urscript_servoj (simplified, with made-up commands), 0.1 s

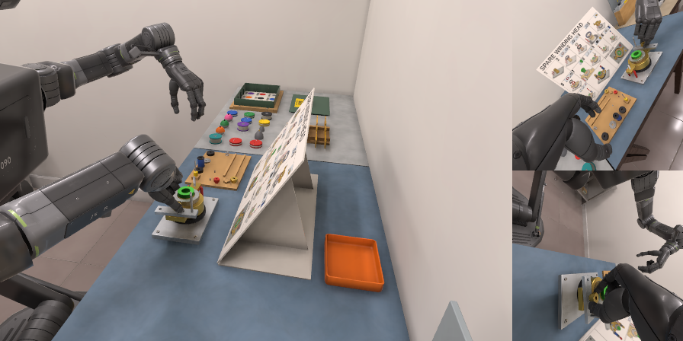R joints 101 50 -90 108 122 -54 -86, 464 -77 83, 40 29 -87, -58 82 1, 5, tips 15 33 124, 15 61 126, 6 44 71, -9 40 63, -21 39 57. L joints 92 76 -60 121 94 -75 11, 434 274 162, 0 0 -100, -81 58 0, 61, tips 15 -9 124, 24 -85 126, 6 -85 125, -10 -40 66, -21 -40 59. Torso joints 192. Base. Camera 619 -703 533, 2 87 -50, 100 -1 3
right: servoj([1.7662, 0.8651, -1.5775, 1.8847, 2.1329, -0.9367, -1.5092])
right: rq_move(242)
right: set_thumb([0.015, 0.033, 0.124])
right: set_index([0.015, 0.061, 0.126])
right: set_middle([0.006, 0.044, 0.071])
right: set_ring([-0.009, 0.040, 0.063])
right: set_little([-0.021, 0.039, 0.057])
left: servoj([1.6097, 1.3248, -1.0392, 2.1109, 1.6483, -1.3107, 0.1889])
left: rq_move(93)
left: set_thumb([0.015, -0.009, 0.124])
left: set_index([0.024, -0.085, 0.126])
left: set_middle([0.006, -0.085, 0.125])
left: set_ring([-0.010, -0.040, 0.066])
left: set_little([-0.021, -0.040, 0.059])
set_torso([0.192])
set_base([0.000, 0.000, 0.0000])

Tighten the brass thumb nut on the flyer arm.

right: servoj([1.8535, 0.9003, -1.6849, 2.0117, 1.9205, -0.7504, -1.1339])
right: rq_move(255)
right: set_thumb([0.016, 0.046, 0.120])
right: set_index([0.017, 0.047, 0.121])
right: set_middle([0.006, 0.044, 0.069])
right: set_ring([-0.009, 0.040, 0.061])
right: set_little([-0.021, 0.039, 0.055])
left: servoj([1.6065, 1.3242, -1.0415, 2.1099, 1.6458, -1.3081, 0.1882])
left: set_little([-0.022, -0.040, 0.059])
set_base([0.000, 0.000, -0.0001])
